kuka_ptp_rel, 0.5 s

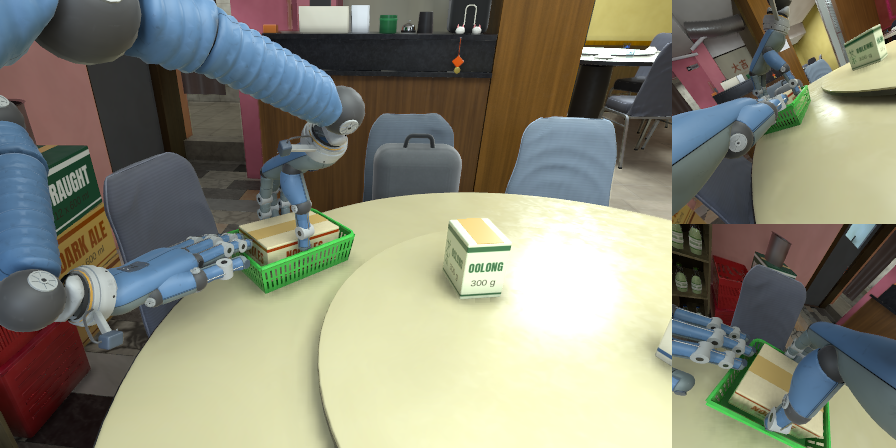R joints 100 -13 -24 40 -110 68 80, 842 -80 91, -5 1 -100, 21 98 0, 125, tips 26 3 199, 36 153 202, 7 156 200, -23 156 194. L joints 73 2 64 102 12 103 -51, 616 -89 -8, 45 0 -89, -87 -23 -43, 46, tips 92 -165 119, 47 -229 154, 8 -245 162, -31 -231 155. Torso joints 252. Camera 275 -702 515, 69 58 -44, 64 -77 0

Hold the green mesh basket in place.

R: PTP_REL {A1 4.83, A2 -0.30, A3 0.76, A4 3.96, A5 -0.15, A6 0.84, A7 0.99}
R: GRIP(138.2)
R: SET_thumb({thumb_x -0.4, thumb_y -3.8, thumb_z 0.2})
R: SET_index({index_x 1.0, index_y 4.2, index_z -0.7})
R: SET_middle({middle_x 0.0, middle_y -0.9, middle_z 0.1})
R: SET_ring({ring_x 0.9, ring_y 1.1, ring_z 0.0})
L: PTP_REL {A1 0.47, A2 -0.49, A3 0.58, A4 2.61, A5 0.81, A6 2.87, A7 0.19}
L: GRIP(45.5)
